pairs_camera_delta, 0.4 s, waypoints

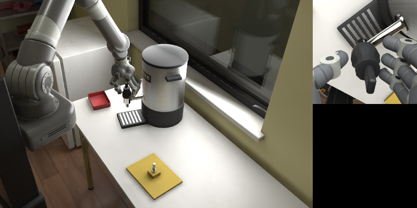R -154 -64 1662, 8 77 63, 95 14 -29, 53, tips 0 -39 176, 30 35 178, 0 37 179, -30 36 178. Camera 1163, 3 -79 -61

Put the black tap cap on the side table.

position x=+0 y=+0 z=+1 rotation rx=-0.9 ry=+5.3 rz=+9.8 grip=-12 thumb thumb_x=+0 thumb_y=+6 thumb_z=+0 index index_x=+0 index_y=-4 index_z=+0 middle middle_x=+0 middle_y=-7 middle_z=-1 ring ring_x=+0 ring_y=-6 ring_z=+0
